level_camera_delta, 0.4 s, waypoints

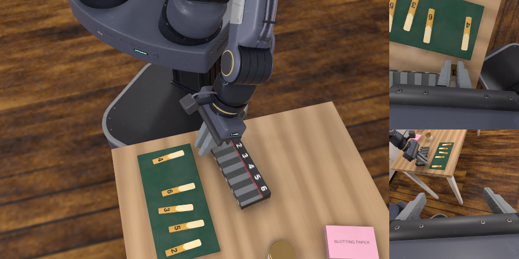R -397 508 650, 48 63 -61, -84 14 -52, 110. L -18 749 455, -36 92 -15, -39 0 92, 11. Camera 781, -4 83 55, 100 5 0

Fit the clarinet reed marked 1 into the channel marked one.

R500500500500500500500 L500500500500500500511
